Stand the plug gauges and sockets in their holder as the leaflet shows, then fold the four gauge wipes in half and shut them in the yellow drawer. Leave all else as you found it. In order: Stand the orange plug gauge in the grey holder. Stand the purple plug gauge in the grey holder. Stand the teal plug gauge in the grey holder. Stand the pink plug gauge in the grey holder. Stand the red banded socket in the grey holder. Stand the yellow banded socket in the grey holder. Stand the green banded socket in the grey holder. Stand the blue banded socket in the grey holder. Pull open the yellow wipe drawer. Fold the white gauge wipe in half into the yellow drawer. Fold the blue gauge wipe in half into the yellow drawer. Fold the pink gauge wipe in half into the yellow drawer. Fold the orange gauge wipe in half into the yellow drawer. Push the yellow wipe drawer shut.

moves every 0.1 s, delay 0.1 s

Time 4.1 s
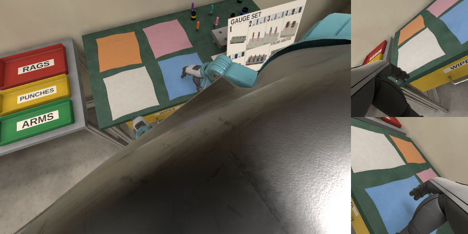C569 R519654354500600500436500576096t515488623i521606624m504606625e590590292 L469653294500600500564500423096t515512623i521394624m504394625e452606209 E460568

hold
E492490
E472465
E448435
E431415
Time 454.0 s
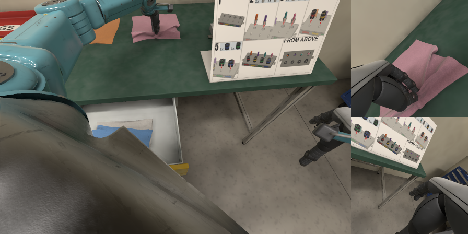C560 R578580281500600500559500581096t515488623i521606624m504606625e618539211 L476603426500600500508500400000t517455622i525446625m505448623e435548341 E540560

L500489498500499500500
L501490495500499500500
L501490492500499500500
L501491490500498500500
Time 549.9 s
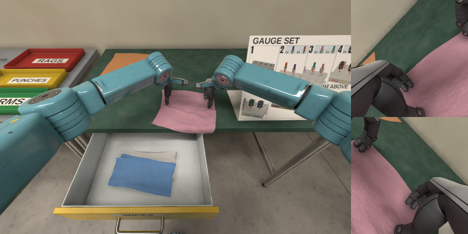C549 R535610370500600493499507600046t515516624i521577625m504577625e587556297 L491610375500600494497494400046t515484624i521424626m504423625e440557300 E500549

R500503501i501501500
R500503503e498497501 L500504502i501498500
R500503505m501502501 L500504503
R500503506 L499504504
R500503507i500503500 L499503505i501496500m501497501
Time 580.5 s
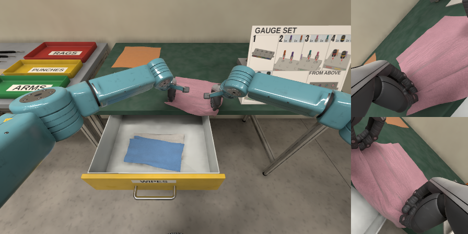C549 R541611362500600498499502600003t515536623i521552623m504557624e597555292 L495611373500600501486501401000t517456622i522444625m504447623e436556300 E500549

Rt502515495i500495499
Rt502517494m500497499
R501499502t502518493i500494497
Rt502519492i499493497m501497499
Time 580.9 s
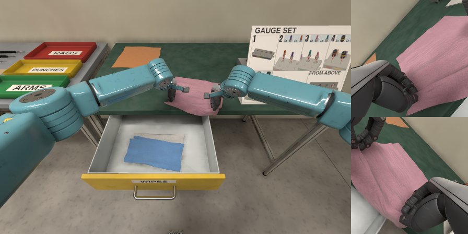C549 R541611362500600498499502600001t515537624i521552623m504554623e597555292 L495611373500600501486501401000t517456622i522444625m504447623e436556300 E500549

Rt502520492i499492497m501497499
Rt502521492i499492497
Rt503522491i500491496m500497499
Rt503524490i500490495
Rt503525489i499489495m500497499
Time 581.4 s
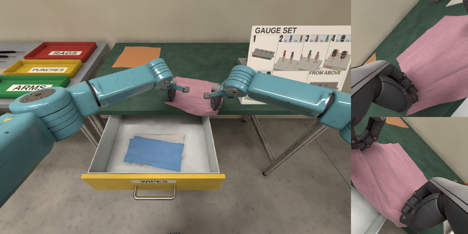C549 R541611362500600498499502600000t516537624i521551623m505551622e597555292 L495611373500600501486501401000t517456622i522444625m504447623e436556300 E500549

Rt503526489i499489495m500497499
Rt503527488i499488494m500497499
Rm500497499
R501501502i498490495
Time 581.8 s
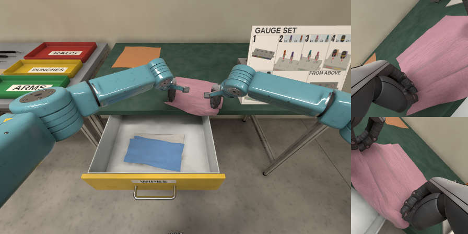C549 R541611362500600498499502600000t515544622i523549622m505549622e597555292 L495611373500600501486501401000t517456622i522444625m504447623e436556300 E500549

L500501500
R501499501 L500499500
R501498501501501500500i497489495 L500498500
R501497501m500497499 L500497500
R501498500501500500500 L500496500
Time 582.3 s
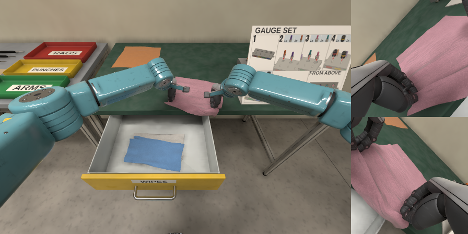C549 R541610362500600499500501600000t514546621i523550623m504550622e598554291 L495610373500600500486500401000t517456622i522444625m504447623e436556300 E500549

R500497498t504519491 L500495499
R500496499501500500500t501493503i498504502m500504503 L499494498499499500500
R500492501t501497503i498500502m500500503e502493501 L499492497
R501490502m500499502 L499489496500498500500
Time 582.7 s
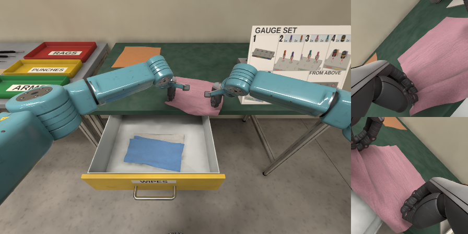C549 R541608362500600500500500600000t514542623i521553625m504552625e598553291 L495608372500600500487500401000t517456622i522444625m504447623e435555300 E500549

R501489502i500496500m500498500 L499488495500497500500
R501488503t502507498i500494498m500497499 L499488494
R500491502t501504499i500496498m500499499 L498491495500498500500
Rt501503499i499497499
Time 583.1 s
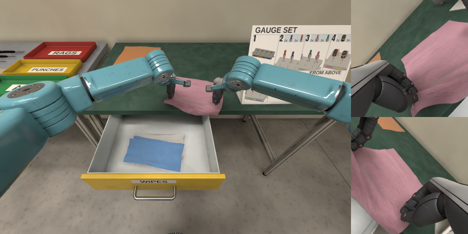C549 R541603363500600500500500600000t514542624i522551626m504550625e598551292 L494603370500600500490500400000t517456622i522444625m504447623e433553301 E500549

R500499500t501503499
Rt501504499
R500500500 L500500500
Rt501503499
hold
Rm500499500
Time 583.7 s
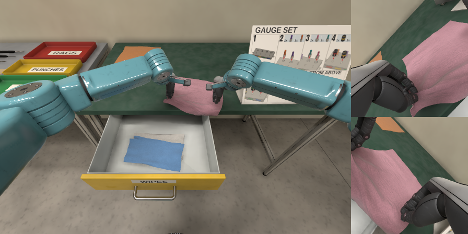C549 R541603363500600500500500600000t514542624i521551626m504550625e598550292 L494603370500600500491500400000t517456622i522444625m504447623e433553301 E500549

hold
Ri500498499
Rt501503499
hold
Ri500497499
Rt501503499
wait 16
Ri500498499
hold
hold
R502498497501500500500t501499500i500501500m500502500 L500493499
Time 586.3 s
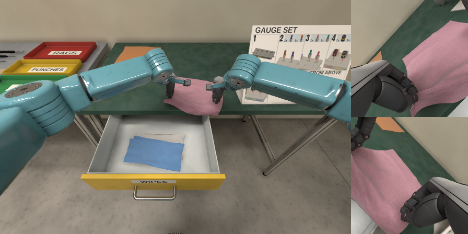C549 R541603363500600500500500600000t514542624i522551626m504550625e598550292 L494603370500600500491500400000t517456622i522444625m504447623e433553301 E500549

R505496492503500500500t500490500i501510501m500507499 L501485498500499500500
R508494489505500500500t500482501i501517501m500518501 L501478497
R509494489505500500500t500481500i499518500m500514500 L501477497500499500500
R508494489504500500500i499513499m500513500 L501478497500499500500
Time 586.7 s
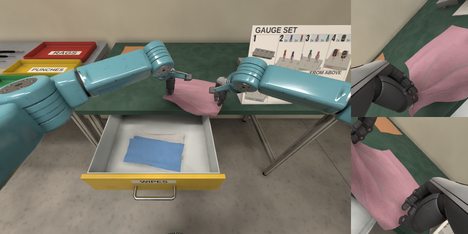C549 R544601360500600506500494600024t514527625i522566626m504564626e604550289 L494595369500600500492500400000t517456622i522444625m504447623e432549301 E500549

R508494489504500500500t501500500i499501500m500502500 L501478497500499500500
R508495487504500500500t501501500i500499499m500502500 L500479497500499500500
R510497485504500500500t500496500i500504500m500506500 L499479497
R510498484504500500500t500489500i500511500m500512500 L499480496500499500500
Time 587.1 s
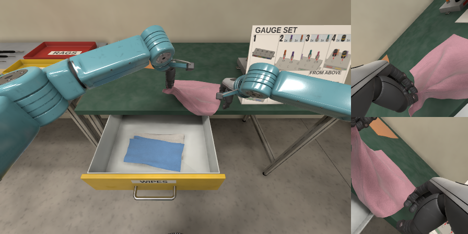C549 R548598354500599512500488599031t515524624i521570625m504570625e610550284 L494586367500600500493500400000t517456622i522444625m504447623e432545302 E500549

R510498483505500500500t500486500i500514500m500515500 L499480496
R509498483505500500500 L499480496500499500500e498486501
R510499484504500500500 L498480496
R507499488502500500500 L499486497499499500500
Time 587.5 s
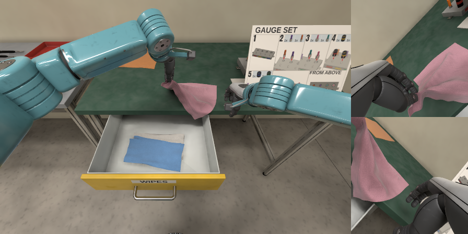C549 R552598348500598519500481598059t515510624i521584625m504584625e616551277 L494578366500600501494501400000t517456622i522444625m504447623e430540302 E500549

L500494499i498516493
hold
hold
hold
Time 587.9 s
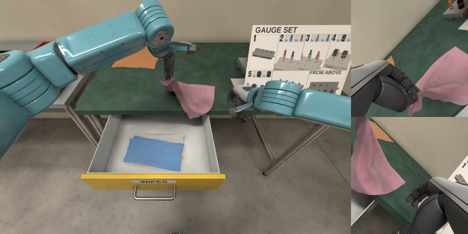C549 R552597346500598520500480598060t515510624i521584625m504584625e617551276 L494576365500600500495500400000t517455622i522444625m504447623e431540302 E500549

R500500500
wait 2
Lt502479490
hold
R495501499502500500500t500506500i500495500m500494500 L500500504502500500500
R485503497505500500500m500490500e493504506 L500499510504500500500
R478505495506500500500t500506500i500495500m500495500e489507510 L500498515504500500500
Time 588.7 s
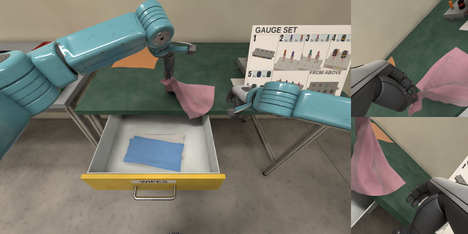C549 R550598346500597523500477597051t515514624i521580625m504579625e616552277 L494576367500600502495502400000t517455622i522444625m504447623e431540302 E500549

R475506494507500500500t500504500i500495500m500495500e487510511 L499498517505500500500i497517493
R475506495507500500500t500504500i500495500 L500498517505500500500
R475505495507500500500t500502500i500498500m500498500 L500498517505500500500m500505498
R475506494507500500500t500509499i499494499m500496499 L500498517505500499500t503479489
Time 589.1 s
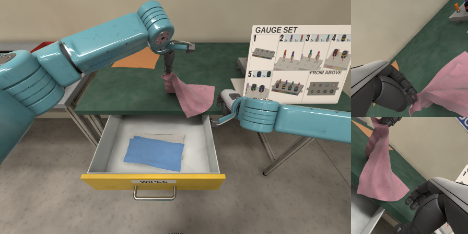C549 R540600344500595532500468595042t515518624i521575625m504575625e610557282 L494575375500600509495509400000t515455622i518444625m504448622e434539302 E500549

R475506495507500500500t500501500i500498500m500499500 L500499517506500499500
R475506495507500500500i500499500 L500499517506500500500t504478489
R475505495507500500500i500502500m500502500 L500499517505500500500
R475506494507500500500m500501500e479511510 L500498517505500500500
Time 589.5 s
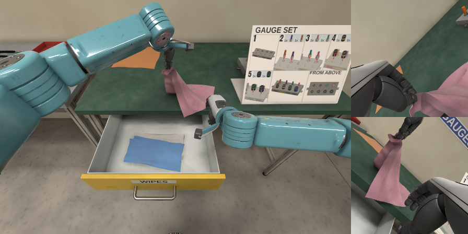C549 R529602342500591542500458591039t515520624i521573625m504574625e602563286 L494575382500599516495516401000t515455622i518444625m503448622e437540302 E500549

R475506495506500500500i500501500 L500498517505500499500
R476505495507500500500 L500498517505500499500
R476506495507500500500 L500499517506500500500
R481505496505500500500 L500499513505500500500
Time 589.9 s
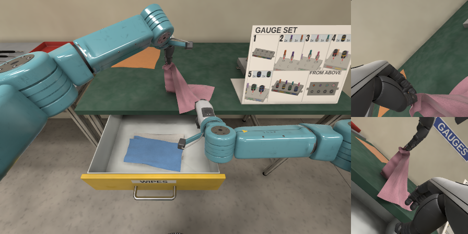C549 R519604340500586550500450586040t515519624i521574625m504574625e592568289 L494574390501597523495523403000t515455622i518444625m503448622e440540303 E500549

R490503498 L500500507
R498500499501500500500
hold
R500500500
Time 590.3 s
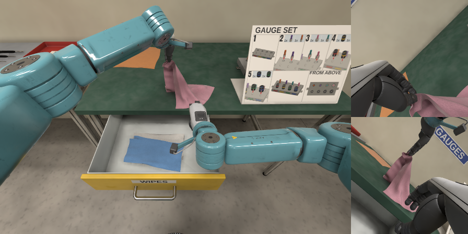C549 R516605340500585552500448585040t515519624i521574625m504574625e590570290 L494574391501597525495525403000t515455622i518444625m503448622e441540303 E500549

hold
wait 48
R495502508500506499500t500497500i500503500m500503500 L500502500
R490504515501511499500 L500504500
R486505518501514500500e463507510 L499506500
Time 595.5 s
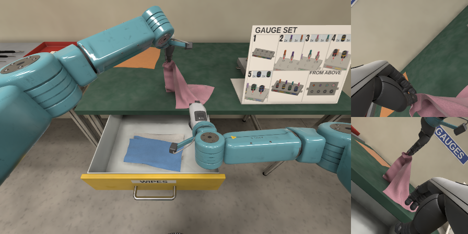C549 R515605342503585552505447585043t515518624i521576625m504576625e584572291 L494574391501597525495525403000t515455622i518444625m503448622e441541303 E500549

R486505518502515500500e462505508 L500506500
R487504518502515499500t500499500 L500506500
R487504518501514499500 L500506500
R487504518501514500500 L500507500
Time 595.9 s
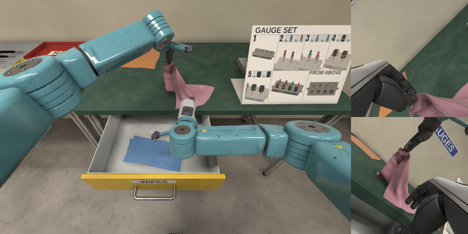C549 R510608350515584552522446581046t515516624i521577625m504577625e568574294 L494577391501597525495525403000t515455622i518444625m503448622e441542302 E500549

R486504518502514500500 L500506500
R486505518502514500500
R487505517501513499500 L500501500
R492506513501508500500
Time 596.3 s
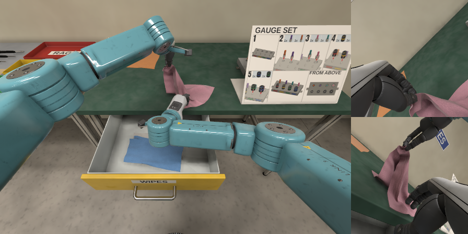C549 R505610357525583550538444574046t515516624i521577625m504577625e550575293 L494579391501597525495525403000t515455622i518444625m503448622e441543302 E500549

R498507509501503500500
R501508506
R500507505
R499506504
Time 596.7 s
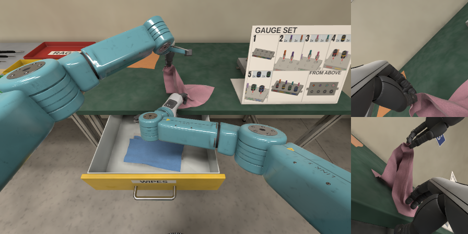C549 R504613361528583549541444571046t515516624i521577625m504577625e546575292 L494579391501597525495525403000t515455622i518444625m503448622e441543302 E500549

R500505502
R500504501
R500504501
R500504501
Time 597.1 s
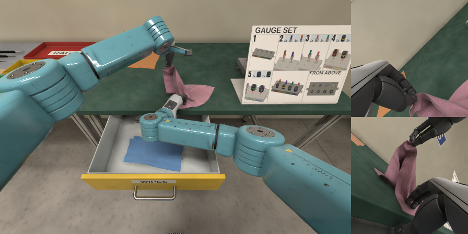C549 R504615362528583549541444571046t515516624i521577625m504577625e546576291 L494579391501597525495525403000t515455622i518444625m503448622e441543302 E500549

R500504500
R500503500
hold
hold
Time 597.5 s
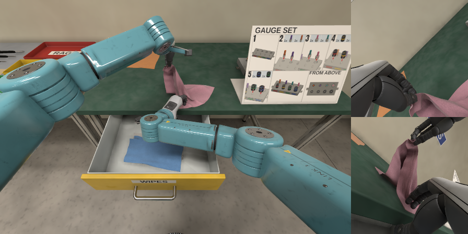C549 R503616362528582549541443571047t515516624i521578625m504578625e545576291 L494579391501597525495525403000t515455622i518444625m503448622e441543303 E500549

hold
hold
hold
Rm501499501
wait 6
Rm500499500
Rt500502500i500498500m500497500
R500501500500500500500t500504500m500498500 L500500499
R500501499t500502500m500497500 L500500497
R501501498501500499500t500503500i500498500m500498500 L499500495
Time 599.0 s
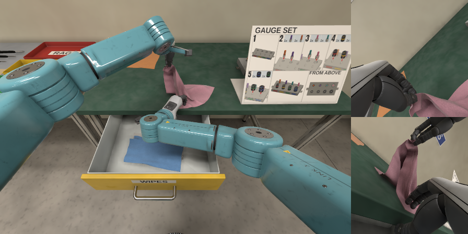C549 R503615362529582550541443571044t515519624i521577625m504578626e545576291 L494579391501597525495525403000t515455622i518444625m503448622e441543302 E500549

R501501497502500499500t501509499i500494500m500495499 L499500495
R501500497502500499500t500504500i500496500m500494499 L500500495
R501500497502500499500t500504500i500495500 L501501495
R501500497502500498500t500497500i500495500m500495500 L500501495
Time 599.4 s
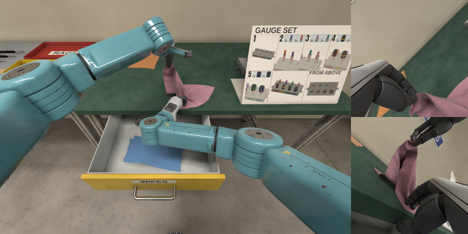C549 R504615361530580552540440569036t515524624i521574625m504574625e546577291 L494579389501597525495525403000t515455622i518444625m503448622e438544302 E500549

R500500497503500498500i500495500m500495500 L500500496
R500500497503500498500i500494500m500495500 L500500496
R500500497503500498500t500499500i500494499m500494499 L500500495
R500500497504500498500i500494499m500494499 L500500495
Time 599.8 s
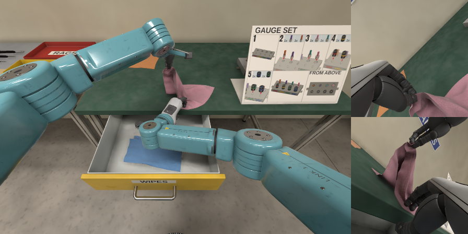C549 R504615360532577556538436566034t515521624i521570626m504570626e546577290 L494579387501597525495525403000t515455622i518444625m503448622e437544302 E500549

R500500497504500498500i500493499m500494499 L500500495
R500500497505500497500i500495500m500495500 L500500495e495497500
R500500497505500497500t500501500i500497500m500497500e498506496 L500500496
Rt500509499i499495499m500498499
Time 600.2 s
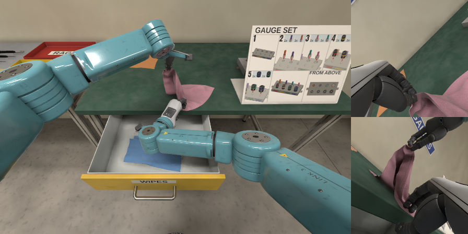C549 R504614359535571561535430562030t515521624i522565626m504566626e545579289 L494579385501597525495525403000t515455622i518444625m503448622e435543302 E500549

Rt500502500i500497500m500497500 L500500499
Rt500504500m500497500
Rt500503501i500498500
hold
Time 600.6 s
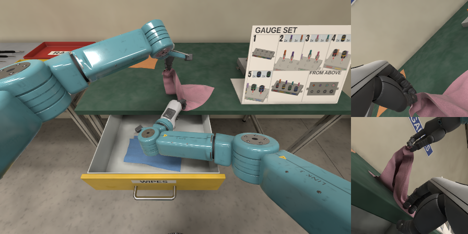C549 R504614359535571562535429561023t515526624i521564626m504564626e545579289 L494579384501597525495525403000t515455622i518444625m503448622e435543302 E500549

Rt500505500
Rt500508498i499492498m500495498
R500501500500500500500t500503499i500498499m500498499
hold
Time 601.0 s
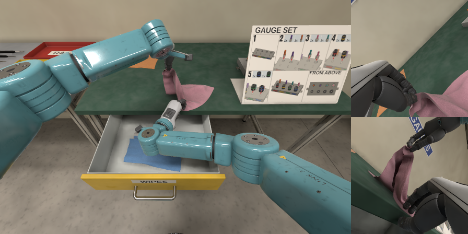C549 R504614359535570562535429561015t515533624i521563625m504563625e545579289 L494579384501597525495525403000t515455622i518444625m503448622e435543302 E500549

Rt500498501
hold
Rm500498500
hold
Rm500497499
hold
hold
Rm500497499
Ri500498500m500496499
hold
hold
Ri499498500
hold
hold
Rm500496498
hold
Ri500499499
hold
hold
Ri501499500
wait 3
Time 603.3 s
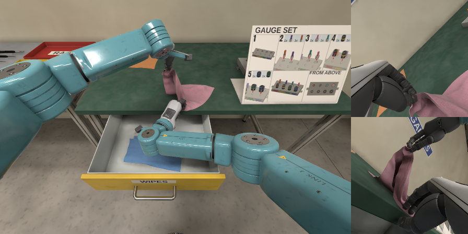C549 R504614359535570562535429561017t515531624i521562625m504563625e545579289 L494579384501597525495525403000t515455622i518444625m503448622e435543302 E500549

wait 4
R501498497t500499500i500501500m500497499 L500498499
R501495495t500493500i500507500m500504500e505504499 L500495499
R501492494i499508500m500506500e505505498 L500493499
R500491492501501501500t500499500i500502500m500504501e504505497 L500493498
R500492489503502505500t500496500i500504500m500506501 L500489495499496500500
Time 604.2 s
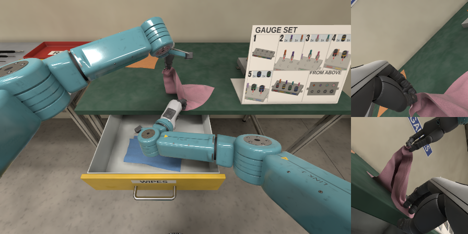C549 R504612356535571562535429561027t515525625i521569625m504566625e547581288 L494577384501597525495525403000t515455622i518444625m503448622e434542302 E500549

R499493487506502510500t500491500i500508500m500510500 L500485492498491500500
R500493485508503513500t500491500 L500482490497489499500
R500494484508503514500m500506500 L499482489497489499500
R499494484507503513500 L498482490497489500500
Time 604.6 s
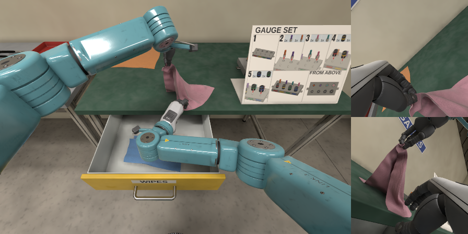C549 R504609351527570567548430554043t515518625i521576626m504575625e549584286 L493570380499598522507522403000t515455622i518444625m503448622e437538302 E500549

R499494485507503513500 L499482490497489500500
R499494485508504513500e501513489 L500482490497489500500
R498495484508504513500e499518484 L499482489497489500500
R498495484508503513500e498520481 L499482489497489500500
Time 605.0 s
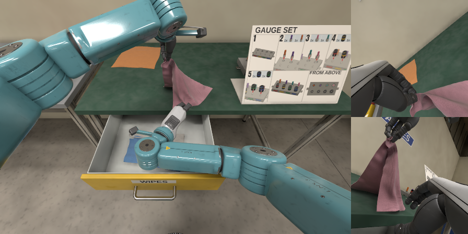C549 R503606344517566573563436544045t515517625i521577625m504577625e550589282 L493563376497598518523518404000t515455622i518444625m503448623e441533302 E500549

R499494485508503513500t500498500i500502500m500502500e499518481 L499483490497489500500
R500496488507503513500t500497500i500503500m500503500e498514484 L500487491498488499500
R499498490507503513500i500502500 L499491491498488499500
R498500491508503512500 L498494491498488499500
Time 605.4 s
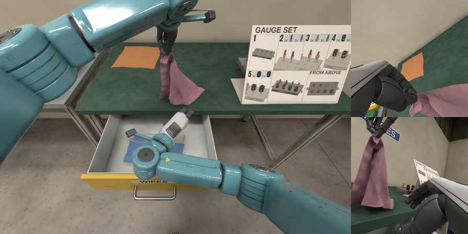C549 R502604339507561579576445535049t515515625i521579625m504579625e550595275 L492557372495599513539514409000t515455622i518444625m503448623e445529302 E500549

R498500491508503512500 L498494491498488498500
R499500491507503512500 L499494491498488498500i502518492
R499499491507503513500 L499494490498488499500e509487497
R498499492507503513500 L498494490498488499500m501505498e508485497
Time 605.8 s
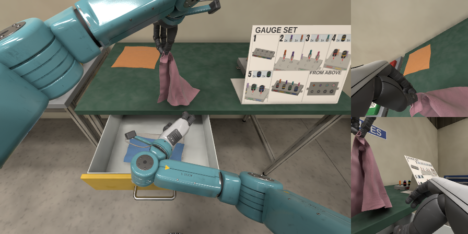C549 R502603335501553585586457526050t515514625i521579625m504580625e549598272 L492554368496599510554510416000t518455622i522444625m504449622e449526301 E500549

R498500492507503512500 L498494491498488498500e508486497
R498500491507503512500e496508488 L498494491497488498500e508487496
R498500491507503512500 L498494492497488498500i494516493e508486495
R498499491507503513500 L499493490498488499500e510486495
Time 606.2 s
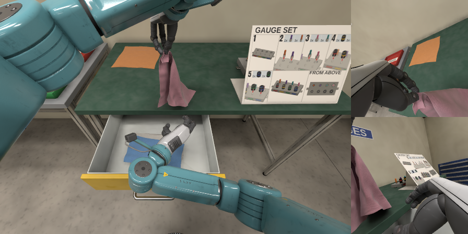C549 R501603332495544590594471519050t515514625i521579625m504580625e547601267 L491552363497600506568506427000t519455623i525445625m504450622e452521299 E500549

R498500492507503513500 L499494490498489499500t501478489i496517492e508487495
R498500492507503512500 L498494491498488498500e507489495
R498500491507503512500 L498494491498488498500e508490495
R498499491507503513500 L498494491498488498500e509491495
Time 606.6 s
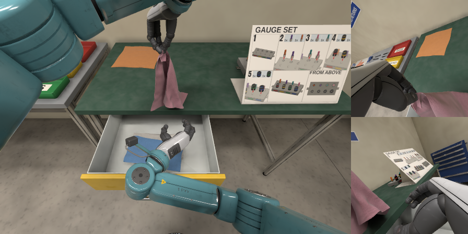C549 R500602328492533594598487512050t515514625i521579625m504580625e546603263 L491549359499600503580503440000t516454622i519443625m504451622e456516298 E500549

R498500492507503512500 L499494491498489499500e509491494
R498500495504502507500 L499497494498493499500e506493496
Le503497499
hold
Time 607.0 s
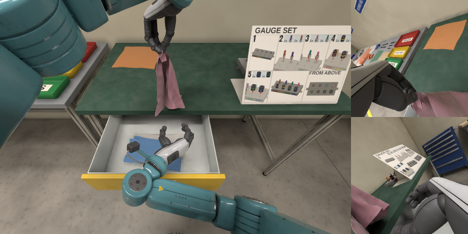C549 R499602326491525596600500509050t515514625i521579625m504580625e545604261 L490548357500600500587500450000t516454622i519443625m504451622e458513296 E500549

R501500501500500500500
hold
R500500500
hold
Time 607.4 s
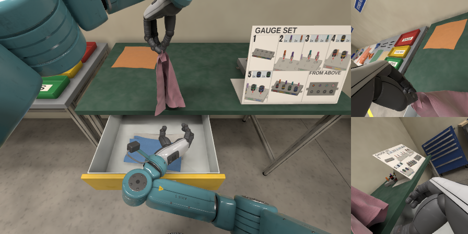C549 R499602326491525596600500509050t515514625i521579625m504580625e545604261 L490548357500600500587500450000t516454622i519443625m504451622e458513296 E500549

hold
hold
hold
hold
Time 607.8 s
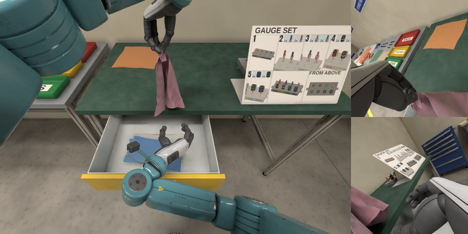C549 R499602326491525596600500509050t515514625i521579625m504580625e545604261 L490548357500600500587500450000t516454622i519443625m504451622e458513296 E500549

hold
hold
hold
hold
